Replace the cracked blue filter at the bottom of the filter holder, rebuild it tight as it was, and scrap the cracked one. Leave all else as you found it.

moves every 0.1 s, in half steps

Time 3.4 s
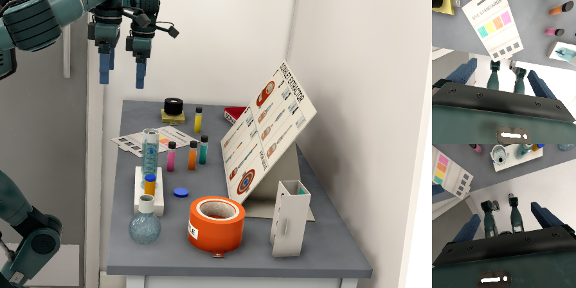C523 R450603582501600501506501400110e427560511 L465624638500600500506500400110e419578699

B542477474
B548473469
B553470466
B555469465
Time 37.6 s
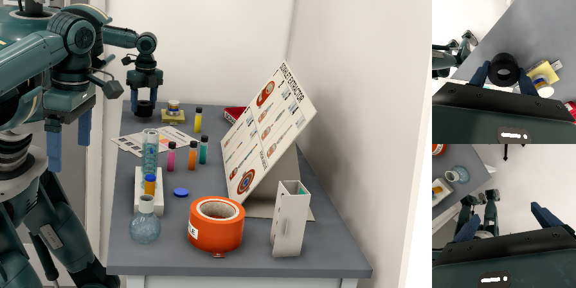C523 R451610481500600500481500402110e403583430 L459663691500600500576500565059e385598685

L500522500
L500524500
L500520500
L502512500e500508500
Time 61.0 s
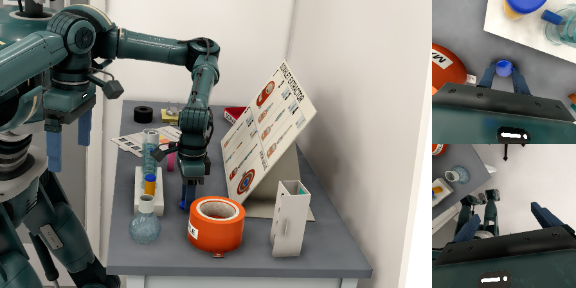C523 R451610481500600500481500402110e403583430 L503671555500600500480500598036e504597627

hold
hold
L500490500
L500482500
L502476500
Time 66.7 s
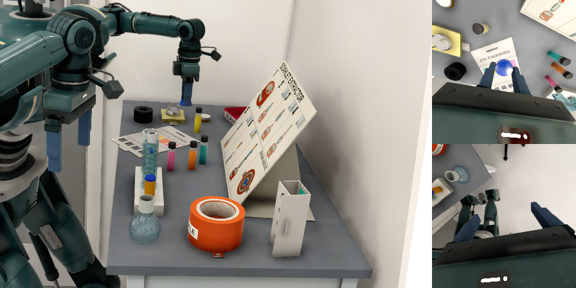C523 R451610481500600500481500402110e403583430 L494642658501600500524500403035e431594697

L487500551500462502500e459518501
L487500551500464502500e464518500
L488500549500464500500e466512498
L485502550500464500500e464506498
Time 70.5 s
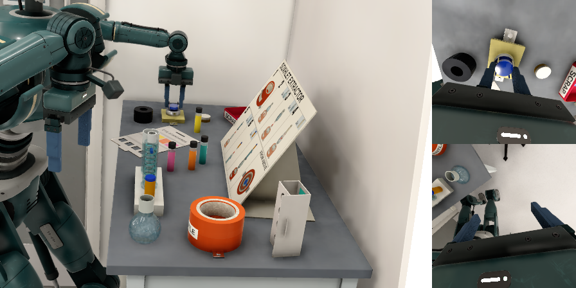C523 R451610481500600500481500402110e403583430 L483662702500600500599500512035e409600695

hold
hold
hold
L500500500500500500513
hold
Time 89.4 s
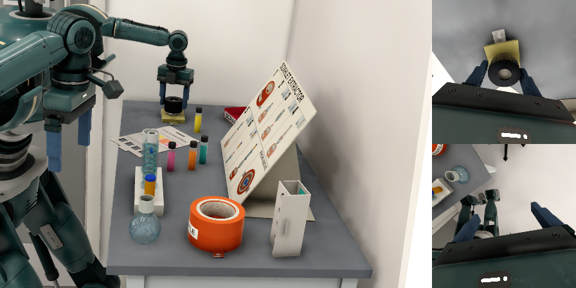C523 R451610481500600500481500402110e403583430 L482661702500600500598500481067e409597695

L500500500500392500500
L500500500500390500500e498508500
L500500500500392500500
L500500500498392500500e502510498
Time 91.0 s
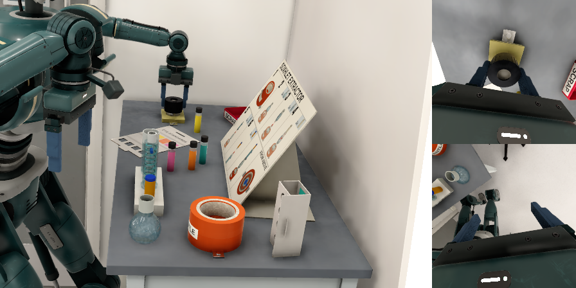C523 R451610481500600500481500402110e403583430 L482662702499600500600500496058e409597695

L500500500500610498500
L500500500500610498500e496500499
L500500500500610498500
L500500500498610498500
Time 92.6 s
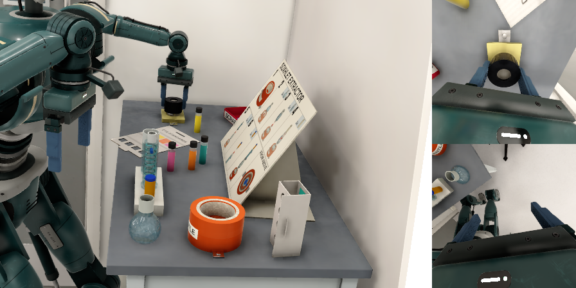C523 R451610481500600500481500402110e403583430 L482662702500600500402500519058e410593696

L500500500500608498500
L500500500500610498500e498500500
L500500500500606498500
L500500500500584498500
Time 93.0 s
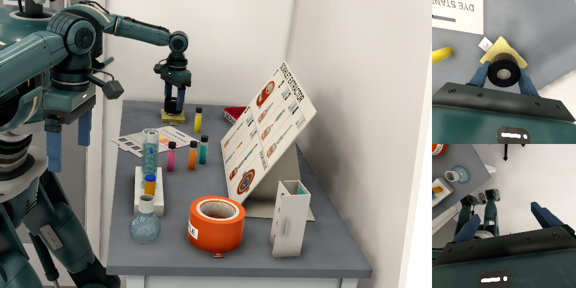C523 R451610481500600500481500402110e403583430 L482662702499600500446499584058e410593696

L500500500498560498500e494500499
L500500500498532498500
hold
hold
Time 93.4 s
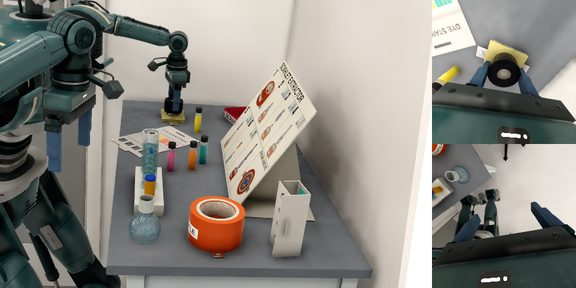C523 R451610481500600500481500402110e403583430 L482662702500600501472499596058e410593696

hold
L500500500498478500510
L500500500498454500508
L500500500498426500500e498504500
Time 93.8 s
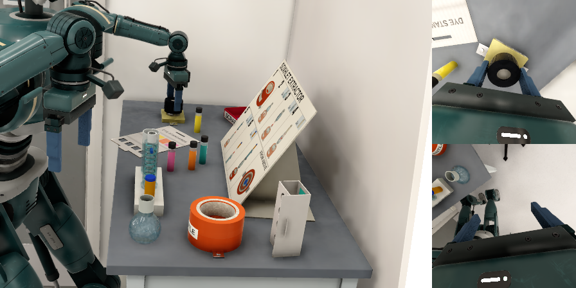C523 R451610481500600500481500402110e403583430 L482662702500600500457500590066e410593696

L500500500500402500500
L500500500500392500500e498508498
L500500500500392500500
L500500500498390500500
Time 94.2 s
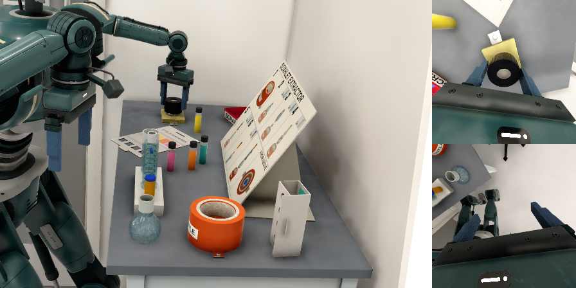C523 R451609481500600500481500402110e403582430 L482662702500600500406500534066e409594696

L500502500500392502500e502508500
L500500500500390502500
L500498500500392500500
L500498500500392500500e496500499
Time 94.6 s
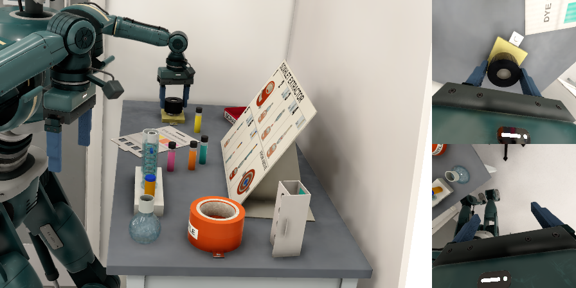C523 R451610481500600500481500402110e403583430 L482662702500600500411500455066e409594696

L500500500500390502500
L500500500498392502500e498504500
L500500500500392500500
L500500500500392500500e496506499
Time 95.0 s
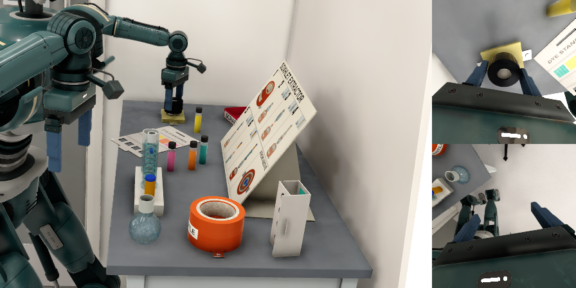C523 R451610481500600500481500402110e403583430 L482662703500600500474500404066e409595696

L500500498500392500500
L500500500500392502500e498506500
L500500500498390502500
L500500500498392500500e500508498
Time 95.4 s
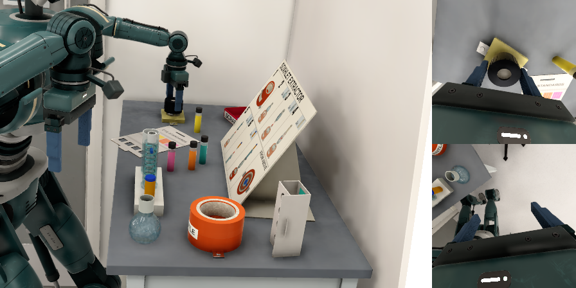C523 R451610481500600500481500402110e403584430 L482662702500600500552500415066e409596696

L500500500500390500500
L500502500500390500500
L500502500500392502500e500510500
L500498500500392502500
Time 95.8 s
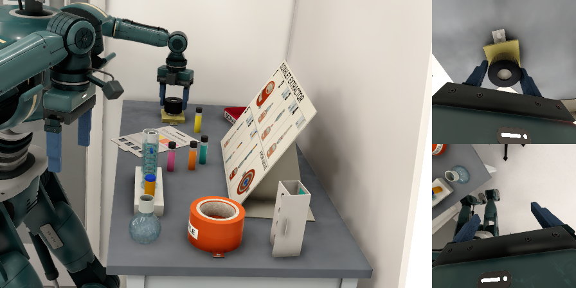C523 R451610481500600500481500402110e403583430 L482662702500600500598500481066e409597695

L500498500500392500500
L500500500500390500500e496502499
L500500500500390500500
L500500500500390502500e498506500
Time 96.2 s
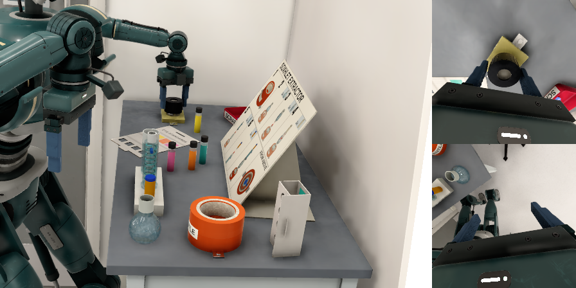C523 R451610481500600500481500402110e403583430 L482662702500600500581500558066e409598695

L500500500500394502500
L500500500500416500500
L500500500500446500487e500508498
L500500500500490500500
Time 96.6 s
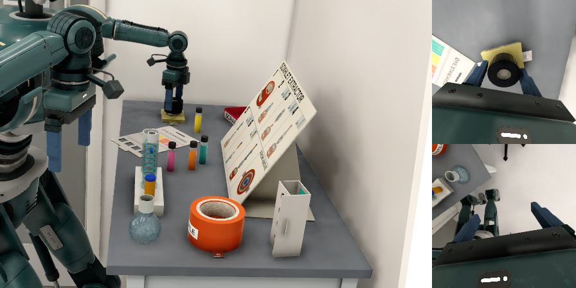C523 R451610481500600500481500402110e403583430 L482662702500600500531500595064e409599695

L500500500500534498500
L500502500500574500500
L500502500500598500500e500494502
L500502500500610498500
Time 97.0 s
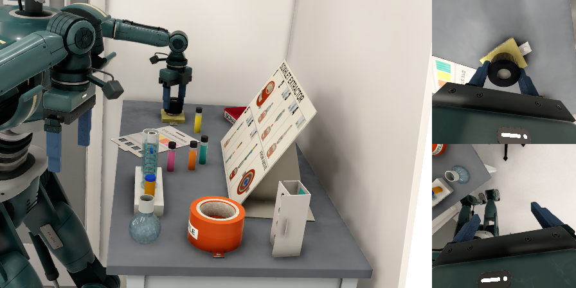C523 R451610481500600500481500402110e403583430 L482662702500600500570500571059e409598695

L500502500500610498490e496498499
L500502500500610498500
L500502500500610498500e498496500
L500502500500610498500
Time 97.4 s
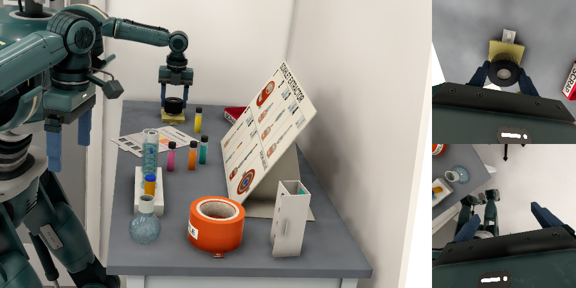C523 R451610481500600500481500402110e403583430 L482662702499600500600501496059e409597695

L500502500500608498500e496498499
L500502500500610498500
L500502500498608498500e496500499
L498502500498610498500
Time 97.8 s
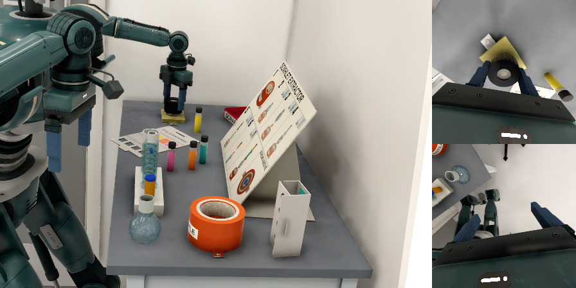C523 R451610481500600500481500402110e403583430 L482662702499600500565501424059e410596696

L498502500498608498500e494498499
L498502500498608498500
L498502500498608498500e494498499
L498502500498608498500
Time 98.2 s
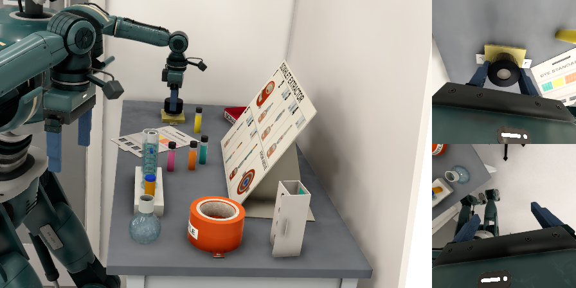C523 R451610481500600500481500402110e403583430 L482662702500600501489501401059e409595696

L498502500498610500500e496500499
L498502500498610500500
L498502500498608500500
L498502500498608500500e498498500
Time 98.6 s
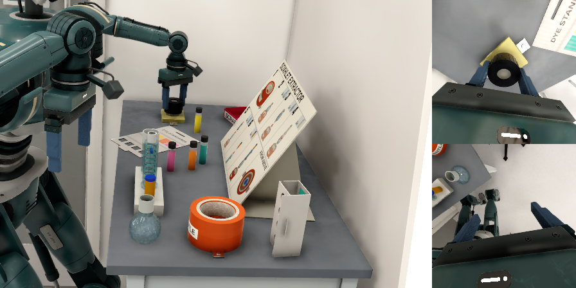C523 R451610481500600500481500402110e403583430 L482662702500600500420500440059e409594696

L498502500498610500500
L500502500500610500500e496500499
L500502500500608500500
L500502500500610498500
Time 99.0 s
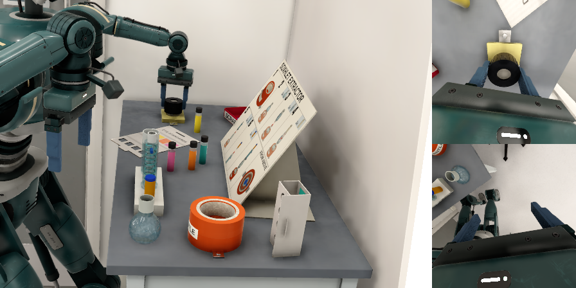C523 R451610481500600500481500402110e403583430 L482662702500600500402500518059e410594696

L500502500500604498500e496498499
L500502500500586498500
L500502500498566498500
L500502500498556498500
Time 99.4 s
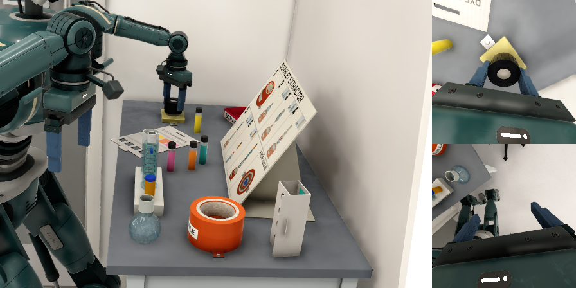C523 R451610481500600500481500402110e403584430 L482662702499600500433499574059e410593696

L500502500498554498500e498506498
L500502500498554498500
L500502500498552498500
L500502500498532498500
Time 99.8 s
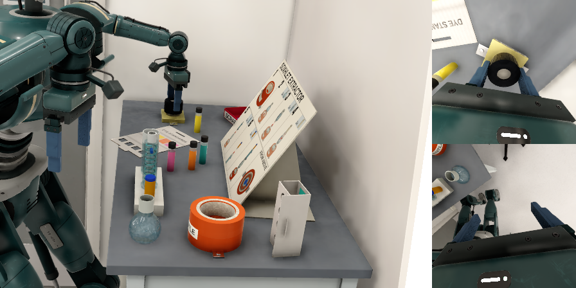C523 R451610481500600500481500402110e403583430 L482662702499600500467499595059e410593696

hold
hold
L500502500498478498510
L500502500498452500508
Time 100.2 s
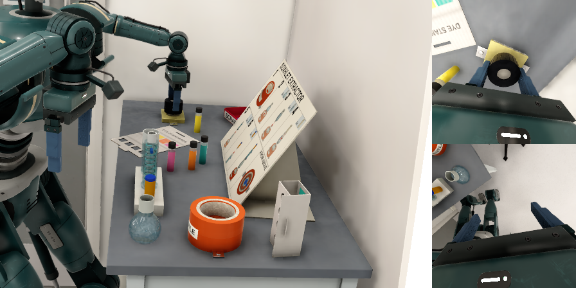C523 R451610481500600500481500402110e403583430 L482662702500600501467499594059e410593696

L500502500498424500500e498506500
L500502500498402500500
L500502500498390500500e494504499
L500502500500388500500
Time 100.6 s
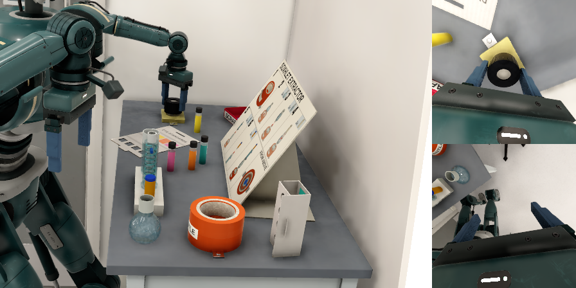C523 R451610481500600500481500402110e403583430 L482662702500600500416500554067e409594696

L500500500500388500500e498504500
L502498500500392500500
L500498500500390500500e496506499
L500500500500392500500
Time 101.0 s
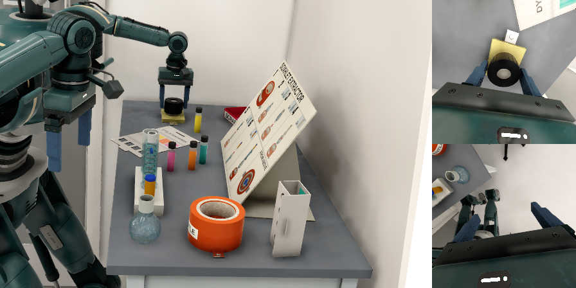C523 R451610481500600500481500402110e403584430 L482662702500600500404500473067e409594696

L500500500498392500500e500508498
L500500500498392502500
L500502500500392502500
L500502500500392502500e502508500
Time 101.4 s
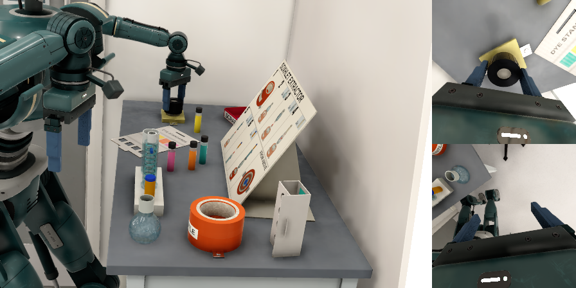C523 R451610481500600500481500402110e403582430 L482663702500600500454500411067e409594696

L502498500500392500500
L500498500500390500500
L500500500500388500500e498502500
L500502500500392502500
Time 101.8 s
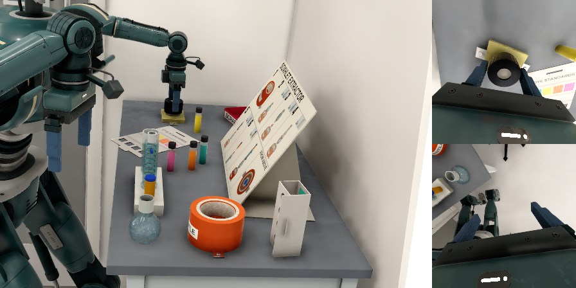C523 R451610481500600500481500402110e403583430 L482662702500600500534500406067e409596695

L500500500500392502500e498506500
L500500500500392500500
L500500500500390500500e498506500
L500500500500390502500
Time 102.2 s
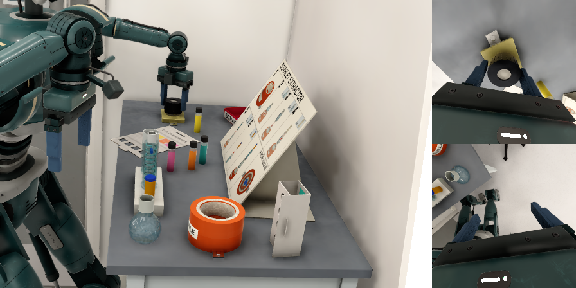C523 R451610481500600500481500402110e403584430 L482662702500600500592500460067e409596695

L500500500500390500500e500510498
L500500500500390500500
L500500500498390500500
L500500500500392500500e498506500
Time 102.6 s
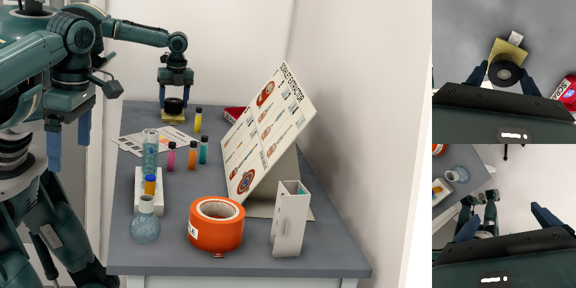C523 R451610481500600500481500402110e403583430 L482662702500600500591500541067e409597695

L500498500500392500500
L500500500500396500500e496506499
L500500500500414502500
L500500500500446502486
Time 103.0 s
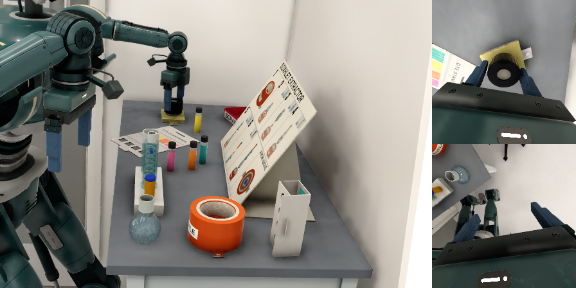C523 R451610481500600500481500402110e403583430 L482662702500600500539500592067e409598695

L500500500500496500500
L500500500500542498500e496500499
L500500500500564498500
L500500500500566500500
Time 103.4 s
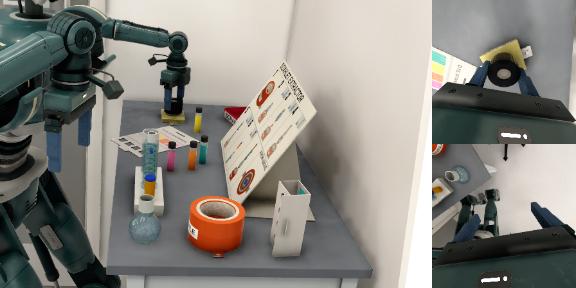C523 R451610481500600500481500402110e403584430 L482662702500600500555500583059e409598695

L500500500500568500491e498500500
L500500500500566498500
L500500500500564498500
L500500500500566498500
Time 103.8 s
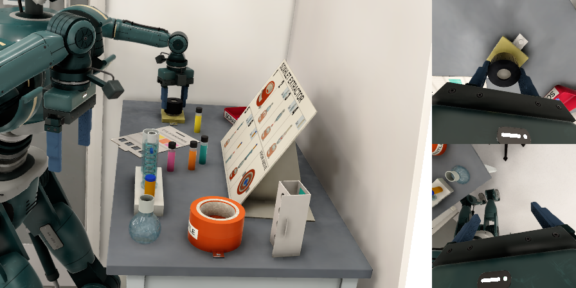C523 R451610481500600500481500402110e403583430 L482662702500600500589500546059e409597695

L500500500500566498500e496500499
L500500500500566498500
L500502500500566498500
L500502500500566498500e496500499
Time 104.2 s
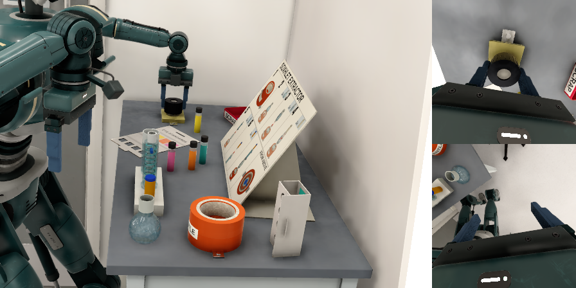C523 R451610481500600500481500402110e403584430 L482662702499600500600501498059e409596696

L500502500500566498500
L500502500500566498500
L500502500500566498500
L500502500498566498500e496506497
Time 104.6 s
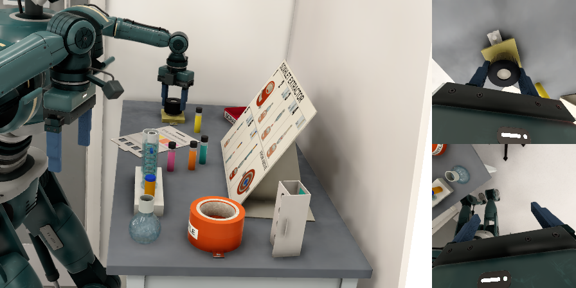C523 R451610481500600500481500402110e403584430 L482662702499600500587501450059e410596696

L500502500498566498500
L500502500498564498500
L500502500498564498500
L500502500498566498500
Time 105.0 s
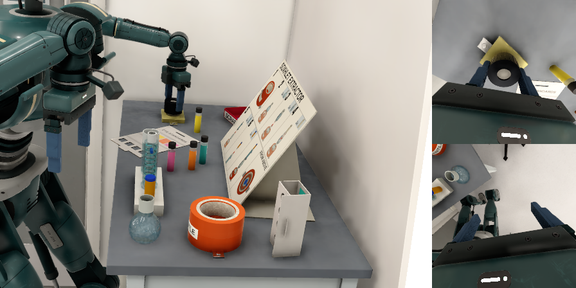C523 R451610481500600500481500402110e403582430 L482662702499600501553501415059e410596696

L500502500498566498500e498506500
L500502500498566498500
L500502500498564498500
L500502500498566498500
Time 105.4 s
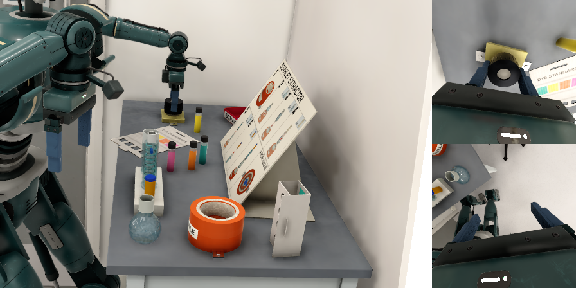C523 R451610481500600500481500402110e403583430 L482662702500600501506501400059e409596696

L500502500498566500500
L500502500498566500500e498502500
L500502500498566500500
L500502500498566500500
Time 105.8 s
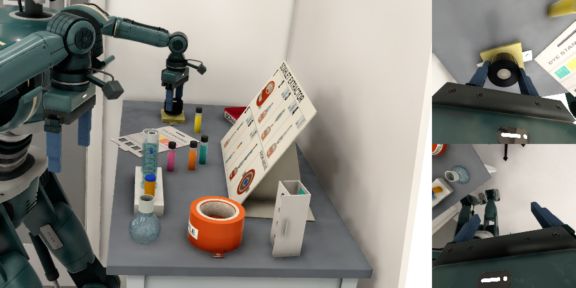C523 R451610481500600500481500402110e403583430 L482662702500600501458501409059e409595696

L500502500498568500500
L500500500500484500500e498500500
hold
L500500500500482500500
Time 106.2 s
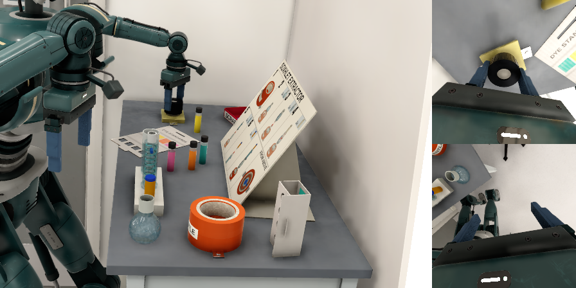C523 R451610481500600500481500402110e403583430 L482662702500600500452500412058e409595696

hold
hold
L500500500500496500518
hold
L500500500500496500500
